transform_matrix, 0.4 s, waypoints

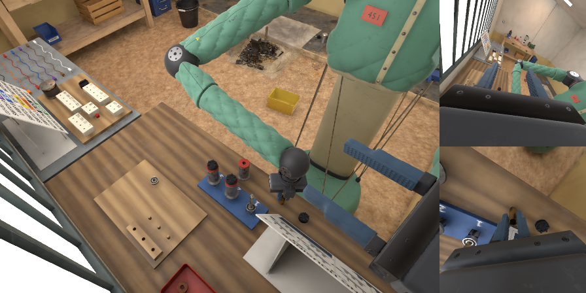R 587 -25 46, 0 -1 -100, -61 79 0, 17. L 839 94 637, -18 -98 -10, -95 15 26, 60. Base. Camera 1029 100 888, -45 -41 -79, -62 78 -5
right matrix: -0.790 -0.613 -0.005 0.587 -0.613 0.790 -0.007 -0.025 0.008 -0.002 -1.000 0.046; gripper: 0.017
left matrix: 0.242 -0.953 -0.182 0.839 -0.140 0.151 -0.979 0.094 0.960 0.263 -0.097 0.637; gripper: 0.060
base: 0.000 0.000 0.000

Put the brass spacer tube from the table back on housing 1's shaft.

right matrix: -0.790 -0.613 -0.005 0.587 -0.613 0.790 -0.006 -0.025 0.007 -0.002 -1.000 0.066; gripper: 0.000
left matrix: 0.242 -0.953 -0.182 0.839 -0.141 0.151 -0.978 0.094 0.960 0.263 -0.098 0.637
